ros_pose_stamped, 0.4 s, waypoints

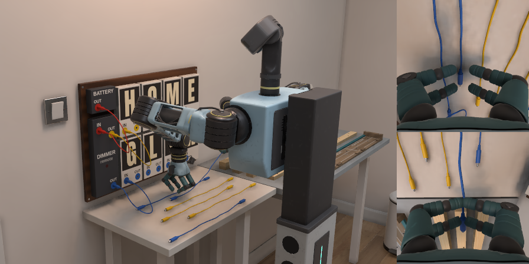R 435 -310 104, 0 0 -100, 100 0 0, 0, tips 19 -4 107, 19 6 107, -19 10 106, -19 -10 106. L 435 0 24, 0 0 -100, -100 0 0, 17, tips 18 17 109, 19 -17 109, -19 -17 109, -19 17 109. Base. Camera -683 1263 741, 61 -75 -27, -77 -63 1
right_pose: {position: {x: 0.4350, y: -0.3102, z: 0.1038}, orientation: {x: -0.707, y: -0.707, z: -0.001, w: 0.001}}
right_gripper: {position: 0.0000}
right_thumb: {thumb_x: 0.0186, thumb_y: -0.0044, thumb_z: 0.1069}
right_index: {index_x: 0.0186, index_y: 0.0059, index_z: 0.1070}
right_middle: {middle_x: -0.0186, middle_y: 0.0098, middle_z: 0.1062}
right_ring: {ring_x: -0.0186, ring_y: -0.0098, ring_z: 0.1061}
left_pose: {position: {x: 0.4351, y: 0.0000, z: 0.0245}, orientation: {x: 0.706, y: -0.708, z: -0.001, w: 0.001}}
left_gripper: {position: 0.0174}
left_thumb: {thumb_x: 0.0184, thumb_y: 0.0168, thumb_z: 0.1091}
left_index: {index_x: 0.0186, index_y: -0.0169, index_z: 0.1090}
left_middle: {middle_x: -0.0186, middle_y: -0.0165, middle_z: 0.1091}
left_ring: {ring_x: -0.0186, ring_y: 0.0170, ring_z: 0.1090}
base: {forward: 0.0000, left: 0.0000, turn_left: 0.000}

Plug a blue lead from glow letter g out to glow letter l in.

right_pose: {position: {x: 0.4355, y: -0.3098, z: 0.1038}, orientation: {x: -0.707, y: -0.707, z: -0.001, w: 0.000}}
right_thumb: {thumb_x: 0.0186, thumb_y: 0.0093, thumb_z: 0.0945}
right_index: {index_x: 0.0186, index_y: -0.0137, index_z: 0.0869}
right_middle: {middle_x: -0.0186, middle_y: -0.0091, middle_z: 0.0882}
right_ring: {ring_x: -0.0186, ring_y: 0.0090, ring_z: 0.0881}
left_pose: {position: {x: 0.4391, y: -0.0034, z: -0.0136}, orientation: {x: 0.692, y: -0.721, z: -0.002, w: 0.001}}
left_gripper: {position: 0.0173}
left_thumb: {thumb_x: 0.0184, thumb_y: 0.0169, thumb_z: 0.1092}
left_index: {index_x: 0.0186, index_y: -0.0173, index_z: 0.1091}
left_middle: {middle_x: -0.0186, middle_y: -0.0167, middle_z: 0.1092}
left_ring: {ring_x: -0.0186, ring_y: 0.0169, ring_z: 0.1090}
base: {forward: 0.0001, left: 0.0000, turn_left: 0.000}
